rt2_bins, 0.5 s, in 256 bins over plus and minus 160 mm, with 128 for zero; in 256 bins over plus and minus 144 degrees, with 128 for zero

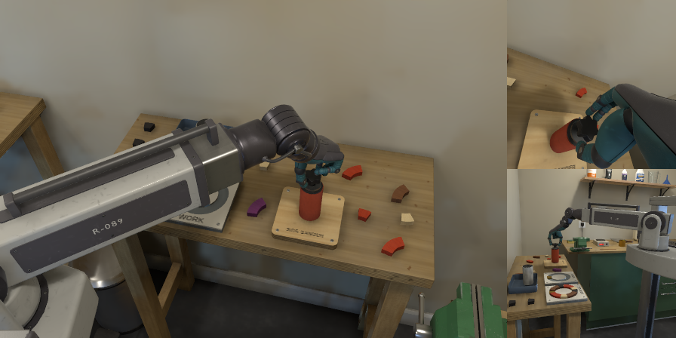R 378 -534 150, -1 1 -100, 69 -72 -1, 43, tips 15 19 122, 24 77 123, 6 76 123, -8 30 75, -18 31 67. Base. Camera -318 -426 883, 70 2 -71, 0 -100 -2

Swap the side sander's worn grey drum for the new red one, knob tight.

0 129 127 128 128 128 157 188 129 139 126 127 119 127 128 123 127 128 128 128 128 129 129 128 128 128
